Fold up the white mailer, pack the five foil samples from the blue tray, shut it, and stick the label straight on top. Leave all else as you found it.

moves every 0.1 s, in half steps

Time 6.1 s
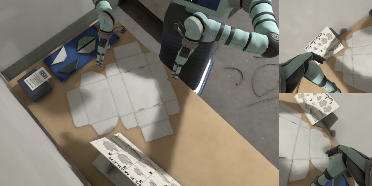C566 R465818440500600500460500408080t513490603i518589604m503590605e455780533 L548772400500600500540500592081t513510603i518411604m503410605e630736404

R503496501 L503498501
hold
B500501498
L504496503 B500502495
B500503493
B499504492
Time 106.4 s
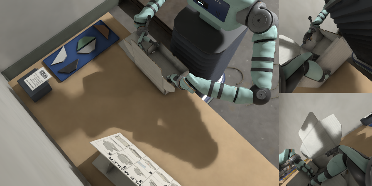C566 R523828456569504428428490431078t516495605i518584606m508587605e552823562 L553841412503600496564495423022t514465602i518431605m504429605e634786375

Lt501485494
Lt502482492i499515498m500505500
L501504501501500501500t504472483i499524495m500509499
L503502500504500504500t505469480i499526494m500511498
L501500499507500507500t505468479i500527494m500511498
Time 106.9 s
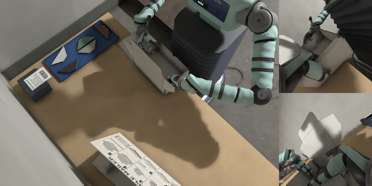C566 R523828455569504428428490431078t516495605i518584606m508586605e552823562 L553841412502600498564497423018t514463602i517433605m504432605e635786376

L500496500507500507500i500527493m500511497
R500506503501500496500 L499496501504500504500
hold
hold
hold
hold
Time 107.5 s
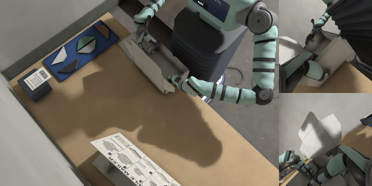C566 R523828455569504428428490431078t516495605i518584606m508586605e552823562 L553841411498600502564502424017t514462602i518433605m504432605e637787376

L499502504494500495500t502483491i499514498m500505499
L497504506488500489500t500500499i500501500m500501500
L497504506490500490500t500501500i500499500m500499500
hold
hold
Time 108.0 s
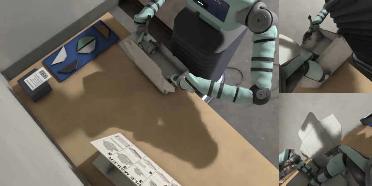C566 R523828456569504428428490431078t516495605i518584606m508586605e552823562 L553842412504600496564494424024t513466603i518430605m504430605e634786375

hold
hold
L501500499501500501500t501492497i499510499m500505500
L501498499506500505500t503479489i499521497m500510499
L501496499507500507500t505469480i499528493m500515497
L501492499509500508500
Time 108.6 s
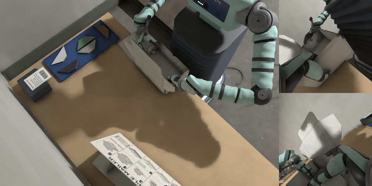C566 R523828456569504428428490431078t516495605i518584606m508586605e552823562 L553842412501600499565499424014t514463601i518436605m504436605e636787376

Lt504470481i499524493m500512497
Li499524492
hold
hold
hold
L495498506503500503500
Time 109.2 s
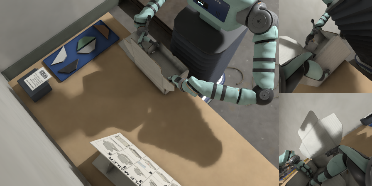C566 R523828455569504428428490431078t516495605i518584606m508586605e552823562 L554841411498600502564502424011t513461601i517437605m503437605e637787376

L490498507506502505500
L493496504509502508500
L497494503512500508500
L500494503510500507500t504474483m500511496
L500494503507500507500
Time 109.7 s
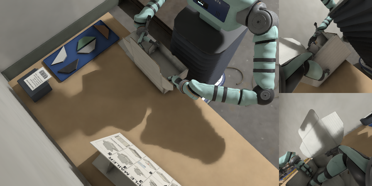C566 R523828455569504428428490431078t516494605i518584606m508587605e552823562 L553841412493599510563512424010t513460601i517438605m503437605e639790377

hold
hold
hold
L497496503t502486493i500512497m501506498
L496496504500502500500t500501500i500501500m500501500
L495496506499502499500i500499500m500499500
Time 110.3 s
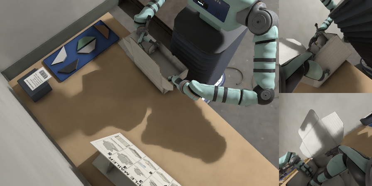C566 R523828455569504428428490431078t516494605i518584606m508587605e552823562 L552841412492599510563513423012t513462602i517438605m503437605e639790377

L493496507497500497500t500500499i500498500m500498500
L493498507t500499499i500498500m500498500
L495498509499500499500t500499499i500498500m500497500
L493496507497500497500t500509500i500495500m500494500
R499506501 L493496507497500497500t500515501i500494500m500494500
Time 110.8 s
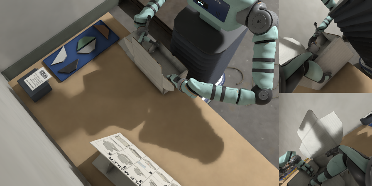C566 R523828455569504428428491431078t516494605i518584606m507585605e552823562 L551841413494599508563510423026t513471603i517433605m503432605e637790377

L495498506497500497500t500517500m500496500
L495498506496502499500t500512501i500497500m500499500
R500508500 L496498504496500499500t500504500i500499500
L496500504496500496500
R500508503 L495500506t500498500i500502500m501501500
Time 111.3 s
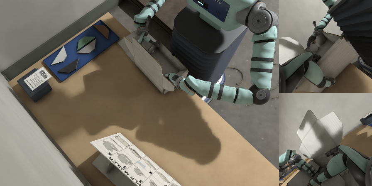C566 R523828455569504428428490431077t517494605i518584606m508585605e552823562 L550841414496600505563506423045t513486604i518427605m503428605e634789377

L495498506497500497500
R499508501 Li500502500m501502500
Li500502500
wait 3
Li500502500m499501500
hold
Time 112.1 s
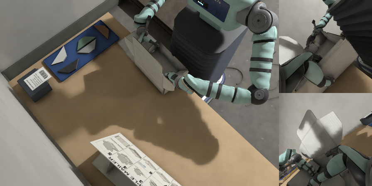C566 R523829455569504428428490431077t518495605i518584606m508585605e552823562 L549841415497600504563505423042t513484604i518429605m504429605e633789377

L499500499
Lm500501501
L500498500m500500501
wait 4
Lm500500499
hold
hold
hold
Li501501500
hold
hold
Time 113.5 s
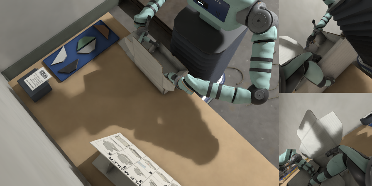C566 R523829455569504428428490431077t518495605i518584606m508585605e552823562 L549841415497600504563505423042t513485604i518430605m503429605e633789377

Li500501500
hold
hold
Li499501500
hold
hold
hold
hold
hold
hold
hold
hold
hold
hold
hold
hold
hold
hold
Li501501500
hold
hold
hold
hold
Li499501500
hold
hold
hold
hold
Li500502500
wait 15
Li501501500
hold
hold
Li500501500
hold
hold
hold
Li499501500
hold
hold
hold
hold
hold
hold
hold
hold
hold
hold
Li501501500
hold
hold
Rt495509501i499494501m496497500
Rt496522502i499486502m496492500
Rt497535500i499478501m496488500
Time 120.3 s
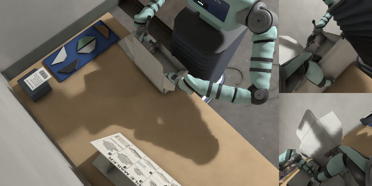C566 R523829456569504428428490431062t517504606i518576608m508581605e552823562 L549841415497600504563505423042t513485604i518430605m503429605e633789377

Rt497528498i499484499 Li499501500
Rt498512498i500496498m496497500
Rt498493499i500507498m497502500
Rt498483501i501513499m497504500
Rt497481501i501513500m497505500
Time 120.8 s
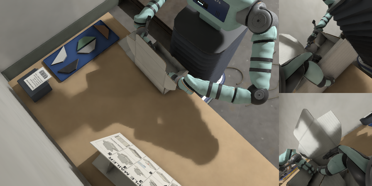C566 R523829456569504428428490431032t516524605i517565607m507574605e552823561 L549841415497600504563505422042t513485604i518430605m503429605e633789377

Rt497483500i500510500m496506500 Li500502500
Rt497486499i500507499
Rt497488499i500506499m496505500
Rt496490499
Rt496492499i500504500
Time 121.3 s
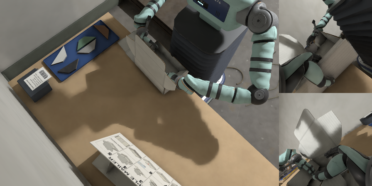C566 R523829455569504428428491431062t517505606i518579606m507580606e552823561 L549841415497600504563505423042t513485604i518430605m503429605e633789377

Rt496493499
hold
Ri500500499
hold
Li500501500
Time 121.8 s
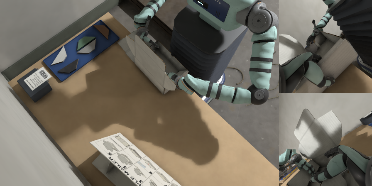C566 R523829455569504428428491431067t517500606i518581606m507580606e552823562 L549841415497600504563505423042t513485604i518430605m503429605e633789377

Ri500501500
hold
hold
hold
Rt495496499
Rm496503499
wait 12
Li501501500
hold
hold
Li500501500
Lt500501500
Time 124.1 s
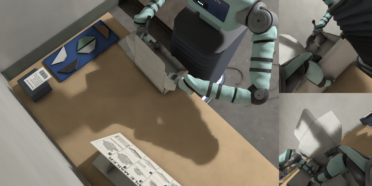C566 R523829455569504428428491431069t517500606i518582606m507581605e552823562 L549841415497600504563505423042t513485604i518430605m503429605e633789377

L503500500496500496500t500497500i499500500m500505500
L506502497491500492500
L507504495488500489500m501500500
L504504496487500491500t500497500m500499500
L503502497491500495500
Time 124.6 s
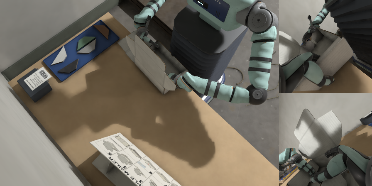C566 R523829455569504428428491431069t517500606i518582606m507581605e552823562 L550842414504600495563493423039t513481604i518430605m504430605e630787376

L503500497497500497500t500498500
L504498496t500498500
L504496496501500501500t500498500
L504494496504500504500t500498500
L504494496506500505500t500498500
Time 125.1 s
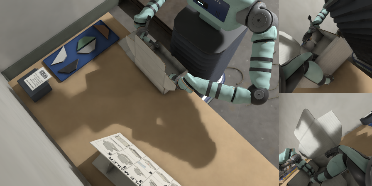C566 R523829455569504428428491431069t517499606i518582606m507581605e552823562 L551842412503600497563496423037t513479604i518429605m503429605e632786376

L503494497506500505500t500498500
L501494499506500505500t500498500
L501492499507500507500
L503492500509500505500t500498500
L503494500507500504500
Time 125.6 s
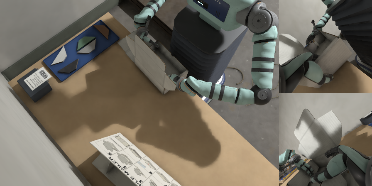C566 R523829455569504428428491431069t517499606i518582606m507581605e552823562 L552841412498600503563504423034t513476604i518429605m503429605e635787376

L501494499506500505500t499498500
L500494500504500504500
L500496500503500503500
Lt500499500
Lt500499500
hold
Lt500499500
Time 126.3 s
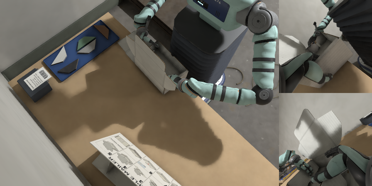C566 R523829455569504428428491431069t517499606i518582606m507581605e552823562 L552840412495600506563508423031t513473604i518429605m503429605e637788376

hold
Lt500501500
Lt500499499i500503500m500502500
Lt501487495i500511499m500506499
Lt503474488i500521497m500511498
Lt505468481i499527493m501514496
L500498503t504476485i499521494
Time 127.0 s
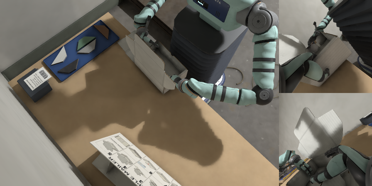C566 R523829455569504428428491431071t517499605i518582606m507582605e552823562 L552840411495600506563508423004t514458598i517443604m504441603e637788376

Lt504478487i500518493m500510498
Li500519493
Lt504477487i500520493
L499494504t504475484i499521492m500509497
hold
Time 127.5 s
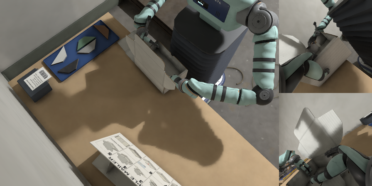C566 R523829455569504428428491431071t517499605i518582606m507582605e552823562 L552840411495600506563508423003t514458600i518443604m503442604e637788376

L497494506t504475483
hold
hold
Lt504477485i499520492
L499506507489500509500t503481490i499516495m501507498
L500516508478498521500t502485492i499513496m501505498
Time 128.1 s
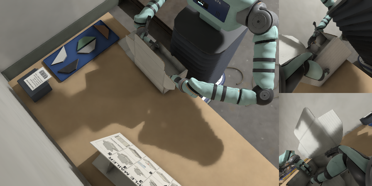C566 R523829455569504428428491431071t517499605i518582606m507582605e552823562 L552841412492600503563507423003t513459600i518444604m503443604e638789377

L502518507474498525500t502487494i500511497m501504499
L502522507473498524500t502488494i500509497m500503499
L500522508473498524500t502489495i500508498
L502520507474498522500m500502500
R499506501 L500522506481500515500
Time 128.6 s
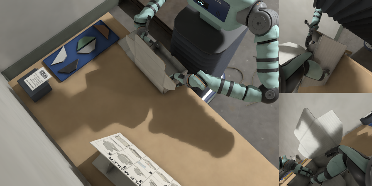C566 R523829455569504428428491431071t517499605i518582606m507583605e552823562 L552842412470593480563504423005t512461601i518444604m504443604e647794381

L499518504t502489495i500507498
hold
L499518504
Li499506498
Lt502489495
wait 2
R504506496
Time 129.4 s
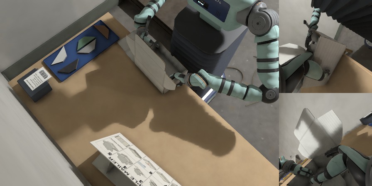C566 R523829455569504428428491431071t517499605i518582606m507583605e552823562 L552842412469593479563504423005t512461602i517444604m504443604e647794381

R508506488 Lm500501499
R505496491
R503482497t495499500m497499501
R500464500t497501500i500499500m498498501
R496452510t499499500i500501500m500500501e488492516 Lt502488495i500507498m500502500
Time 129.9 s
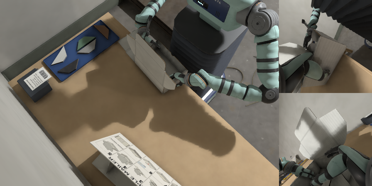C566 R525825454569504428428492431073t513497605i518582606m504583605e551823562 L552842412468593479563504422005t512461602i517444604m504443604e647794381

R482460546e496482537
R474476566
R483490542
R495496512
R500498500 L501518501
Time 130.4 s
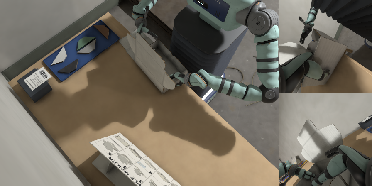C566 R521819463569503428428492431075t513496605i518583606m504584606e550819570 L552842413468593479563504422005t512461602i518444604m504443604e647795381

R500498500 L500498500500500500500
Lm500503499
hold
hold
hold
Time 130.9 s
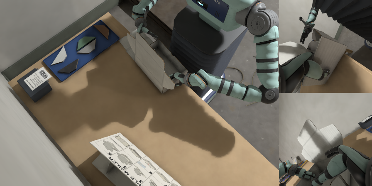C566 R521819463569503428428492431075t513496605i518583606m504584606e550819570 L552842412469593480563504422005t512460602i518443604m504442604e647794380

R498498511
R491498527500500503500
R480496560500496511500
R472498589501490520500
R475508586500484533500
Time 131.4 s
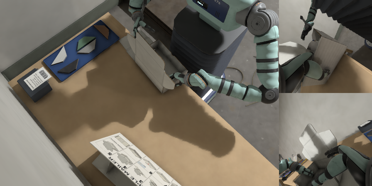C566 R518819473570508429430488429075t513496605i518583606m504584606e550815576 L552842412469593480563504422005t512460602i518443604m504442604e647794381

R480516569500478544500
R484522559500474550500
R488524554501474552500
R489524553501474552500
R489524553502474551500
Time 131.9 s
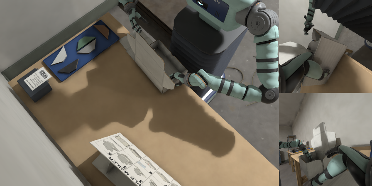C566 R513827492572543446461462416075t513496605i518583606m504584606e544810581 L552842412469593480563504422005t513460602i518443604m504442604e647794381

R489524553503474552500
R491524554502474554500
R492524553501476552500
R492526553502476551500
R492526553502474551500
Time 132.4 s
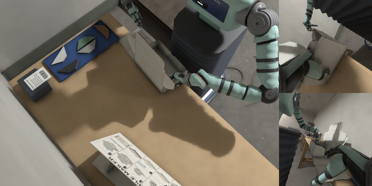C566 R509835507553576462502454411075t513496605i518583606m504584606e542805585 L552842412469593480563504422005t513460602i518443604m504442604e647794381

R492526553502474551500
R495526553502476551500e521498506
R496528551503476549500e528502502
R495548544503480541500e529514492
R497566533501484531500
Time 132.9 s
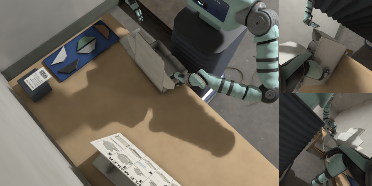C566 R506843520523593471538464415075t513496605i518583606m504584606e548806586 L552842412469593480563504422005t513460602i518443604m504442604e647794381

R499546518502492518500
hold
hold
hold
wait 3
R501496501
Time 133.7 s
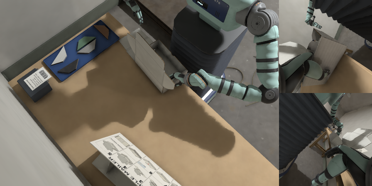C566 R505852524515595473546469417075t513496605i518583606m504584606e550808584 L552842412469593480563504422005t513460602i518443604m504442604e647794380

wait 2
Rt500503499i500506498m500508499
Rt500515500i502520492m500519496
Rt500521500i502518493m500522494
Rt500518499i503514492m500521491
Rt500511499i502510493m500519490
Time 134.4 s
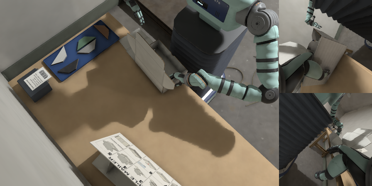C566 R505851524515595473546469417077t513514605i520601598m504606600e550808584 L552842412469593480563504422005t513460602i518443604m504442604e647794380

Ri502511492m500514492
Ri501513489m500510494
Ri501511489m500508495
Ri501508491m500506495
Rm500506495
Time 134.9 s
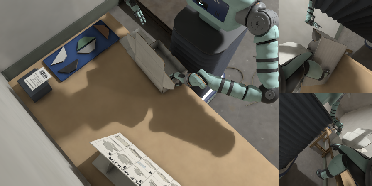C566 R505851524515595473546469417080t512518605i522618584m504624589e550808584 L552842412469593480563504422005t513460602i518443604m504442604e647794380

Rt500499500m500504496
Rt499496501i500501499
R501504501t499494501
R511540502500502500500t499493501
R515574498500506500500t499494501
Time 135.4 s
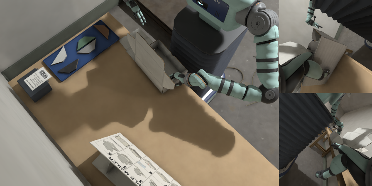C566 R506856524515595473545469416080t512513606i523621581m504628586e552809583 L551842412469593480563504422005t513460602i518443604m504442604e647794380

R491566475500506500500t500495500e498542452
R463534455e466536452
R465492464t500499500
R482452484501496501500
R490422485501492501500
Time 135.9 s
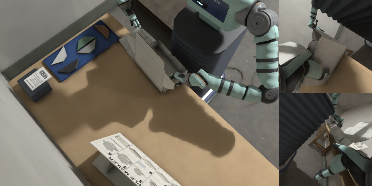C566 R501861517514595473544469416080t511507606i523620581m504628586e546814576 L551842412469593480563504422005t513460602i518443604m504442604e647794381

R486406474500490500500 Lt501489496i499509498m500504499
R481404455497488500500m500501500
R482414445497488500500m500500501e433484495
R492448462 Lt501488494i500510497m500505498
hold
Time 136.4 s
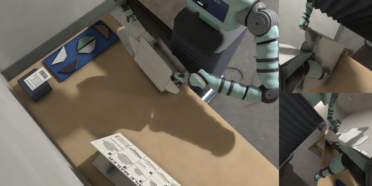C566 R497840507516595474552470420080t511508606i523620581m504629586e532809579 L552842412468593480563504422005t512461603i517443605m504443604e647794381

Rm500500499
R501498501500500500500 Lt501486494m500503500
hold
R503492497499500499500t502503499i498486513m499473518
R513474474493496496500t502500499i496456524m500432516
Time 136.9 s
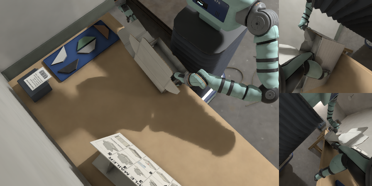C566 R497839506517595474552469420080t511508606i522618584m504623591e531809579 L552842412468593479563504422005t512461603i518444605m504444605e648794381

R524454451488494492500t501498499i496459521m500432509
R524444433t499496499i497467510m501449492
R521442424t500496499m500477491
R525444420t499497500e462512459
R531448422497500500500t500499499m500498499e464516453 Lt500485492m500502499
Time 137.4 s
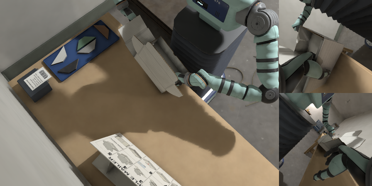C566 R503825488521593470553464423041t513506606i518573605m504548596e522810572 L552842412468592479563504422005t513462603i518443604m504444604e648794381

R530454432497496500500t500500498m500504502e460508455
R528460441499492499500m500515506e459504456
R533470441m500519507
R542482440m500518506
R542492449499500501500m500516503
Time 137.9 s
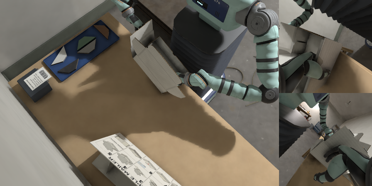C566 R510817472523593471555463425048t513507604i518572605m504563603e513812560 L551842412468592480563505422005t513461603i517443605m504444604e648795381

R534500461m499513502
R527508468m499511501e512522467
R526516469i500501501
R527528468i500504501m500510501 Li500508498m500500501
R528540466i501509501m500515502 Lt502482493m500501500
